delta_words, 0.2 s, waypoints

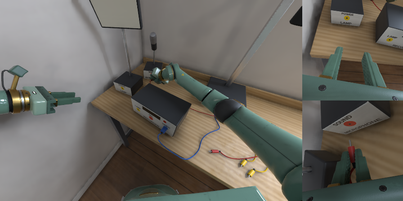R 10 418 577, -47 62 62, 79 61 -1, 11. L -307 294 281, 50 57 65, 79 -1 -61, 36. Base. Head -5 48. Camera 478, 0 74 67, 100 0 0

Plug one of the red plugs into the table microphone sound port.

R left 2 down 10 away 8 tipnear 1 cw 6 tipleft 2 close 11 L right 0 B500500500
